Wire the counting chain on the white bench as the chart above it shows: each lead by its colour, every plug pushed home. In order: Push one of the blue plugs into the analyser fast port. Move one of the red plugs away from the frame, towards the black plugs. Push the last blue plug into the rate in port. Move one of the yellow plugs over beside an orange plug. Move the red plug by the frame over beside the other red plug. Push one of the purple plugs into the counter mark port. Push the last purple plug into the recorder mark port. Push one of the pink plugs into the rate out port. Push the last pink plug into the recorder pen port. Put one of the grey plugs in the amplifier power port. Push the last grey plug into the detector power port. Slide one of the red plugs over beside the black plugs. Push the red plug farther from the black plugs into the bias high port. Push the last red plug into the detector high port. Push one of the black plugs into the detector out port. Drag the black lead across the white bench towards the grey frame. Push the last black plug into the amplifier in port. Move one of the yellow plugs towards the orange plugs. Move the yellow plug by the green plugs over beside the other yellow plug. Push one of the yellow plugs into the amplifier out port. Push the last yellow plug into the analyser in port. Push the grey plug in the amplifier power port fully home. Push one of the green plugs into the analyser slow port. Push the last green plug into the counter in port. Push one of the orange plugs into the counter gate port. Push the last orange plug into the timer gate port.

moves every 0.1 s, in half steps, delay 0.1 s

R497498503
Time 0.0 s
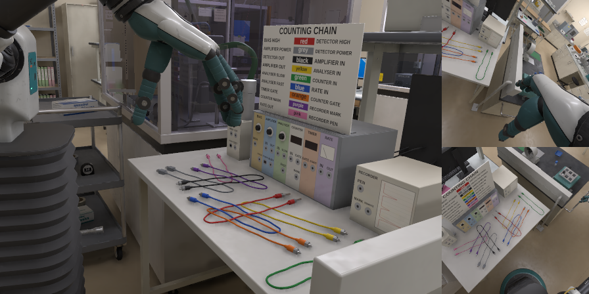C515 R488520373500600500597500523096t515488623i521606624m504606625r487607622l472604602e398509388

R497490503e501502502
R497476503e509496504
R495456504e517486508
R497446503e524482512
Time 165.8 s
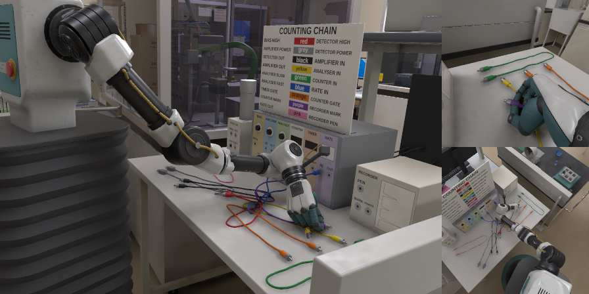C515 R570612475550585484469500405001t518534606i518556609m506544563r490542556l478542551e480560479

R523494522
R521496523
R514502513
R503508503t501513493i503487492
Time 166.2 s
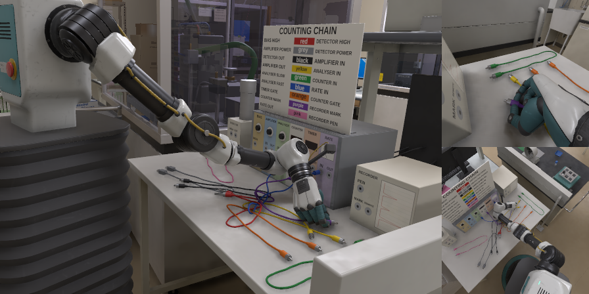C515 R575612479551585484469500405001t518534606i518556609m506544563r490542556l478542551e485553486

R498506499t500505498i501495498
Rt500499500i500501500
Rt500497500i500503500
Rt500495500i499505499
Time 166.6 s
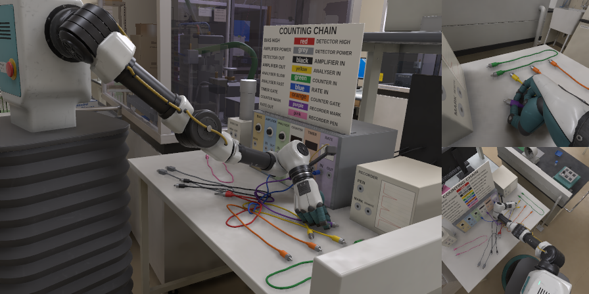C515 R576614479551585484469500405003t518533607i518557609m506544563r490542556l478542551e486551488

Rt499490501i498512499m500499505r500500503l501498502
Ri499510499m500500506r500499504l500499503
Rt500498499i500505499m500500506r500498507l501498507
Rt500503499m500500506l500499507
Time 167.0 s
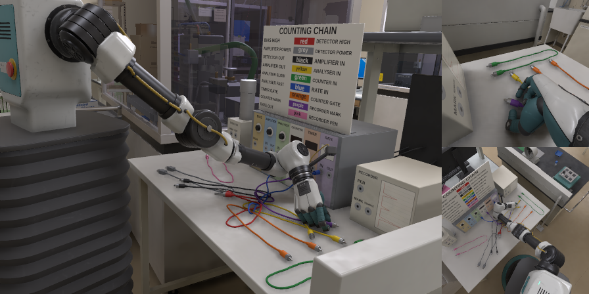C515 R576614479551585484469500405018t517523608i517568608m506544568r490541560l478540553e486551488

R496498499i500499500r500499505l500500506
R496502499m500500503r500500502l500500506
R498504499m500500502r500500502
R498504499
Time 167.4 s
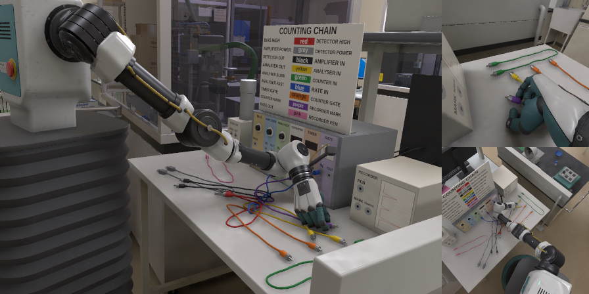C515 R576614480550585484469500405014t517527606i517567608m506544573r490540565l479539561e487550488

hold
Rl500500502
hold
Rt501504500i501495500l500500499
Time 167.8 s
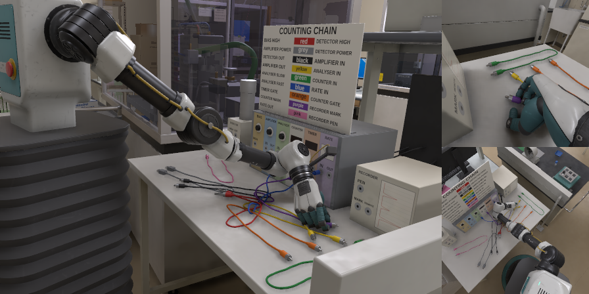C515 R576614480550585484469500405013t517527606i517568608m506544574r490540566l479538562e487549489

Rl500501498
Rt500504500i500495500l500501498
Ri500495500
Rt500502500i500495500
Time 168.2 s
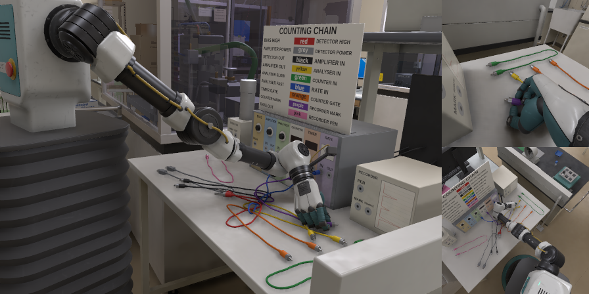C515 R576614479550585484469500405007t517531607i518563608m506544574r490540566l479539560e487549489

Rt500502500i500499500
Rt500503500i500501500
Rt500501499i500497499
Rt501506496i502490495m500500498r500501498l500500498
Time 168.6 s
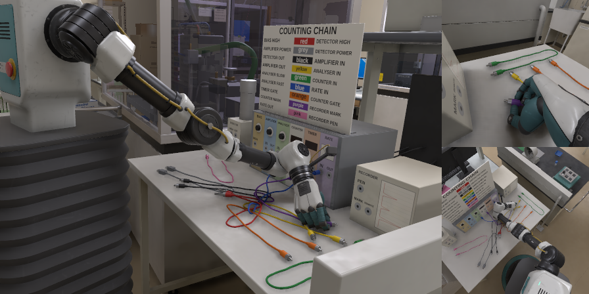C515 R576614480550585484470500405003t517534607i518561608m506544574r490540566l479539560e487549489

Rt502512493i503485492m500500497r500500497
Rt502515492i503484491m500500497r500500497l500500497
Rm500500497r500500497
Rt501516492m500500497r500500497l501500498
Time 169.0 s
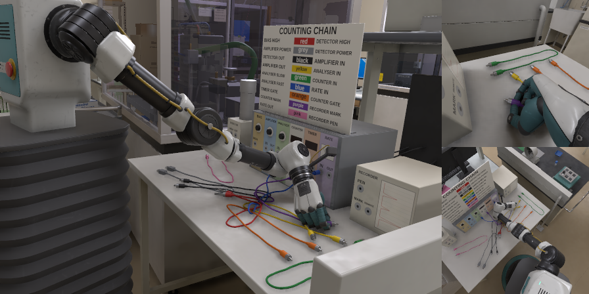C515 R576614479550585484470500405001t518534606i519557607m507544571r490540563l479539557e487550489

Rt501516491i502485492m500500497r500500497l501501498
Ri502485491m500500497r500500497l500501498
R496500501
Rt502517490m500500497r500501497l500500498
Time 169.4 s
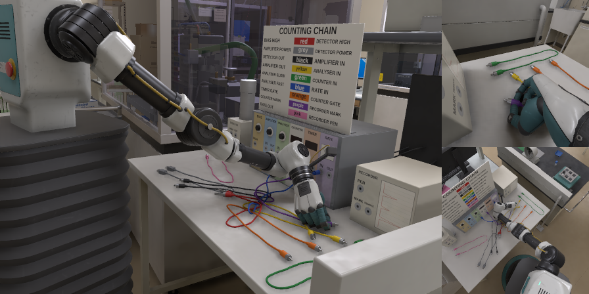C515 R576614479550585484470500405001t518534607i519557607m507544567r490540560l479540555e487550489

R496500501
Rm500500497l500501498
hold
Ri503484491m500501498r499501499l500501498
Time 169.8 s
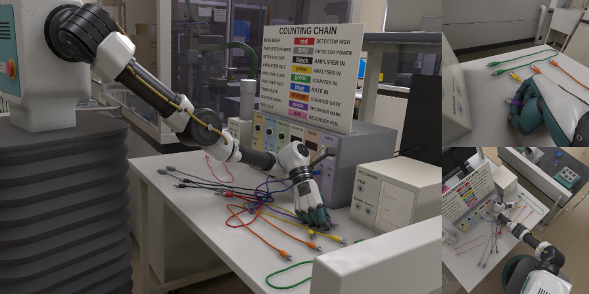C515 R576614479550585484470500405001t518534607i519557607m507544564r491541557l479541553e487550489

hold
Rt501516491i503485491m500501499r499501499
R496496501
R496490501t501514492i503486492r500501499
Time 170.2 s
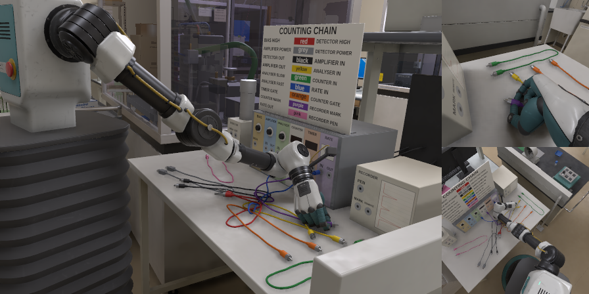C515 R576614479550585484470500405001t518534607i519557607m507545563r490542556l479542551e487550489

R496476501i503487493
R496460501
R496442499501498498500
R496432499504496499500t501513493r500501500
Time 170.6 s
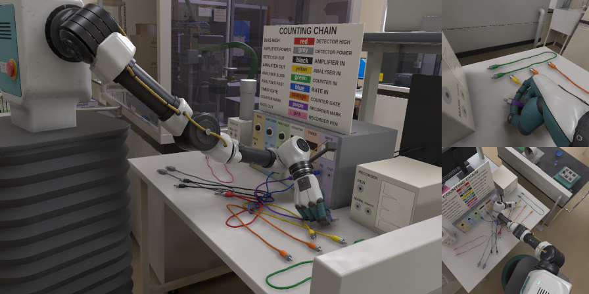C515 R576609480551585484470500405001t518534607i518557608m507545562r490542556l478542551e485552487

R501440498510488499500
R510454497516480499500
R517476495523470500500
R526494497527460500500
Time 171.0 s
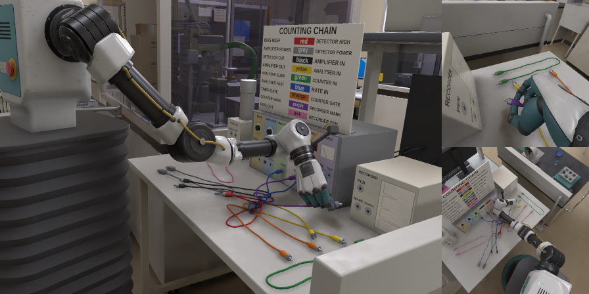C515 R577599480552585497480509402001t518534607i518557608m507545562r490543556l479542551e483557478

R528508496527454500500
R524512497525450501500
R521512500525448501500
R518508503524448503500
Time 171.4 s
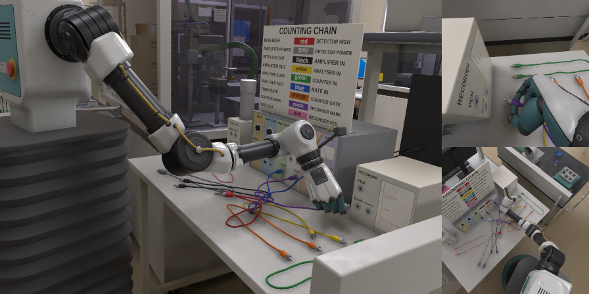C515 R582602480547583529511527404001t518534607i518557608m507545562r490543556l479542551e482560463

R516504504521454502500
R511502503518460503500
R507500502513470500500
R504496501508480500500
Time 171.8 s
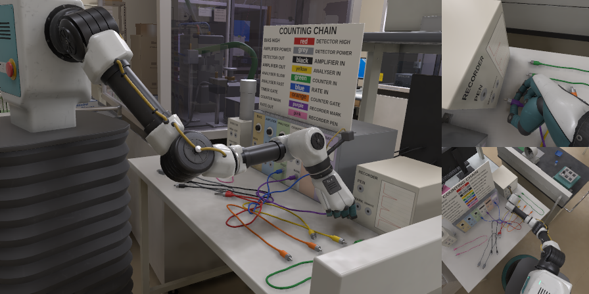C515 R585603482532579553539540417001t518534607i518557608m507545562r490543556l479542551e483558450

R500496500506490498500
R500494500502496499500
hold
hold
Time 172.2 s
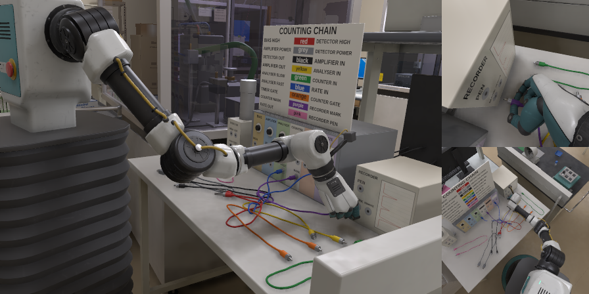C515 R586603482529577557544542421001t518534607i519557608m507545562r490543556l479542551e483557447

hold
R507504504497504505500
R514510511495506510500
R517508514
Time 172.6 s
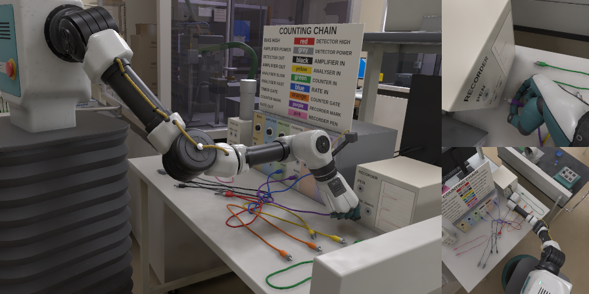C515 R587604483528578556542542420001t518534607i519557608m507545562r490543556l479542551e484556449

R514500513
R510496507
R506494505500500500500
R503496503
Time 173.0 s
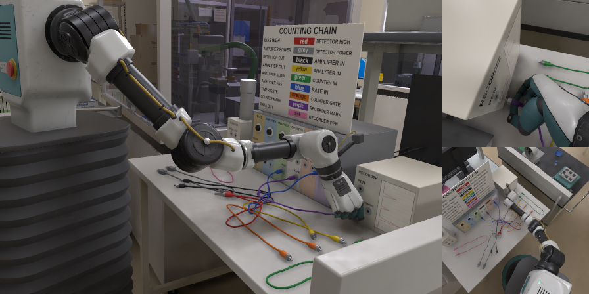C515 R590605485527579554540542419001t518534607i519557608m507545562r490543556l479542551e487555457

R503494503
R503492503
R505490503
R505488503
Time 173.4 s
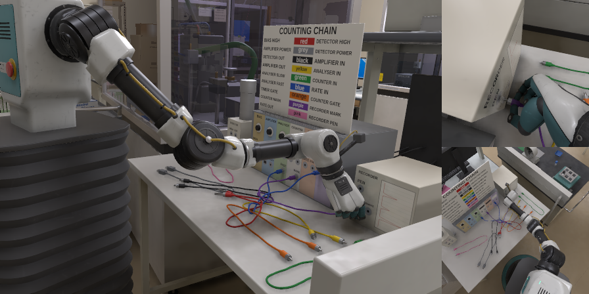C515 R591605485527580554540542419001t518534607i519556608m507545562r490543556l479542551e488554459

R505488503
R505488503
hold
hold
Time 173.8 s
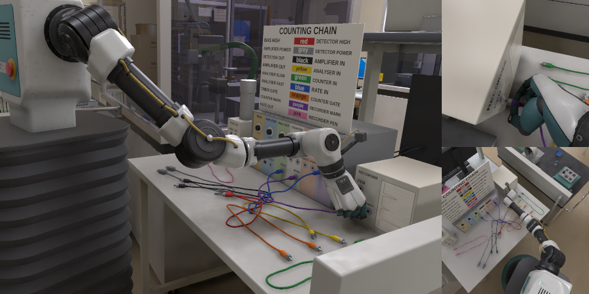C515 R592604485526580554540542419002t517534607i518557608m507545562r490543556l479542551e489553460

hold
R504492505t503519489i504483489m500500501
R507490508t503521487i504481487
R509490510t504522486i505480486
R509490510
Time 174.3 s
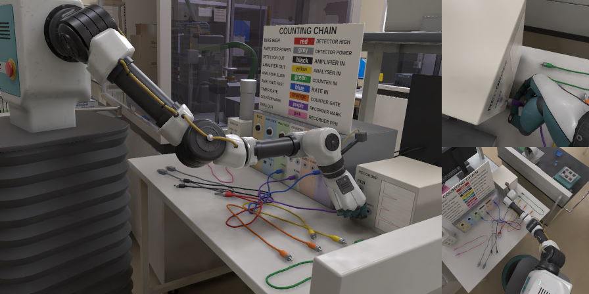C515 R592604485526580554540542418001t517534607i518557608m507545563r490543556l479542551e489553460

R511490509m500500499
R512490511
R514490513
R514490513
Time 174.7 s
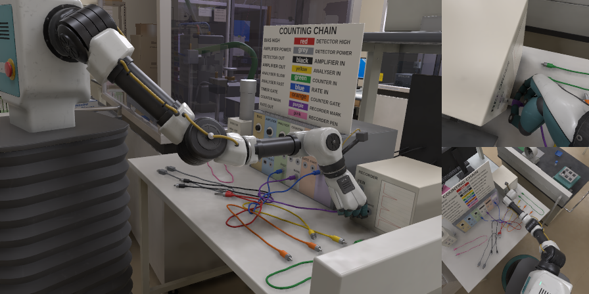C515 R592604486526580554540542418001t516535606i518557608m507545563r490543556l479542551e490552462

R514490513
R512488513
hold
hold
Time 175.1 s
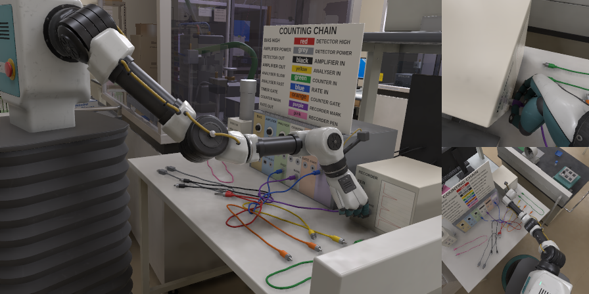C515 R593604486526580554539542418001t516535606i518557608m507545562r490543556l479542551e491551464

R503494503
R496496499500500500500t503516491i503484490
R495498497t501506497i501494497
Rt499499500i500501500
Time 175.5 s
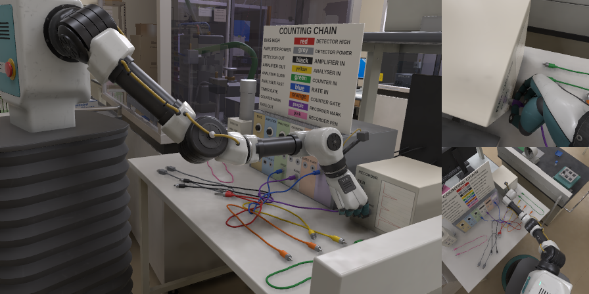C515 R593604486527580554540542418001t516535606i519557608m507545562r490543556l479542551e490552463

Rt499497500i499503500
Rt499495500i499505500
Rt501492500i499509500m500499505r500498503l500500503
Rt501493500m500499506l500499503
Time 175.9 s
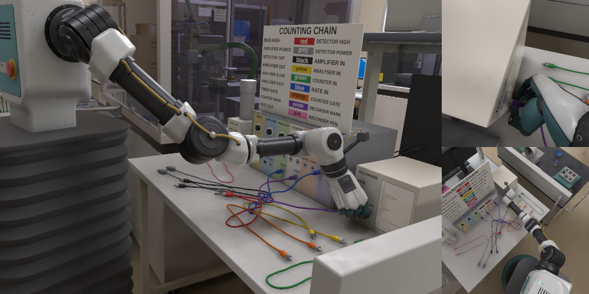C515 R593604486526580554539542418006t515531606i518560608m507545562r490543556l479542551e491552462

Rt502499500i500504500m500501507r500498507l501498506
Rm500500506r500500504l500499503
Ri500499500m500500505r500500503l500500503
Rm500499504r500500502l500500502
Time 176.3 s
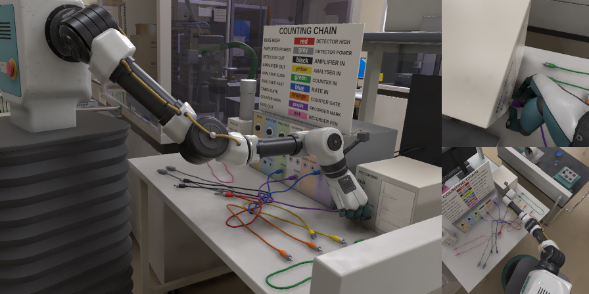C515 R593604486526580554539542418014t517527607i518567608m507545570r490541562l479540556e490552462

hold
Rr500500502
Rr500500502l500499501
hold
Rr500499501
R494494500
